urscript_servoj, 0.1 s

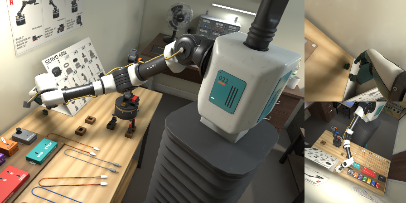R joints 10 47 63 4 -75 53, 319 -706 69, -38 -11 -92, 33 -94 -2, 24, tips 15 19 124, 15 74 125, 6 44 74, -10 40 66, -22 39 59. Torso joints 351. Base. Camera 649 204 758, -65 -53 -55, -71 69 17
servoj([0.1784, 0.8162, 1.1071, 0.0755, -1.3146, 0.9211])
rq_move(190)
set_thumb([0.015, 0.019, 0.124])
set_index([0.015, 0.074, 0.125])
set_middle([0.006, 0.044, 0.074])
set_ring([-0.010, 0.040, 0.066])
set_little([-0.022, 0.039, 0.059])
set_torso([0.351])
set_base([0.000, 0.000, 0.0000])

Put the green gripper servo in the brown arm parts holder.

servoj([0.2101, 0.8025, 1.0135, 0.0589, -1.2380, 0.8939])
rq_move(191)
set_middle([0.006, 0.043, 0.073])
set_little([-0.021, 0.039, 0.059])
set_base([0.000, 0.000, 0.0004])
